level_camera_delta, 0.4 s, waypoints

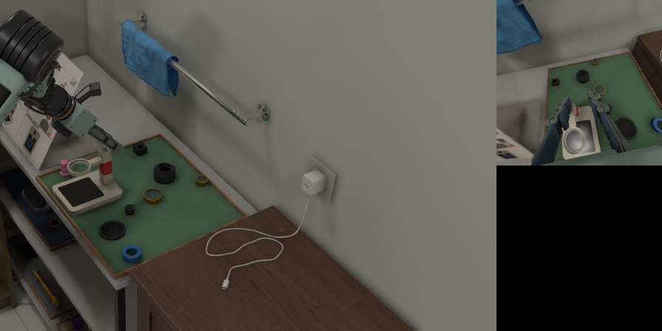R -248 1009 1367, 47 77 43, 68 0 -74, 39. Base. Camera 1933, 6 61 79, 100 -9 0

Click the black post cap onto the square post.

R550529443493483506500
